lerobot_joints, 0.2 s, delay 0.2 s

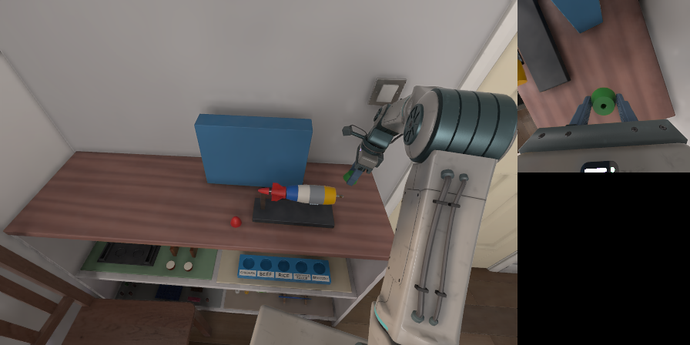R joints -2 38 -3 88 15 59 85, 613 40 913, -7 19 -98, 99 -7 -9, 45. Torso joints 480. Base. Head 17 46. Camera 1 174 1493, 67 21 -72, 30 -96 0
{"j1.pos": -1.8, "j2.pos": 38.1, "j3.pos": -3.1, "j4.pos": 88.0, "j5.pos": 15.2, "j6.pos": 59.3, "j7.pos": 85.5, "grip.pos": 41, "t1.pos": 480.1, "forward.pos": 0.0, "left.pos": 0.0, "turn_left.pos": 0.0, "pan.pos": 17.2, "tilt.pos": 45.8}

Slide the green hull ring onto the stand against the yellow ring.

{"j1.pos": 9.0, "j2.pos": 38.5, "j3.pos": 3.1, "j4.pos": 90.7, "j5.pos": 27.1, "j6.pos": 67.5, "j7.pos": 76.2, "grip.pos": 40, "t1.pos": 480.1, "forward.pos": 0.0, "left.pos": 0.0, "turn_left.pos": 0.0, "pan.pos": 17.2, "tilt.pos": 45.8}
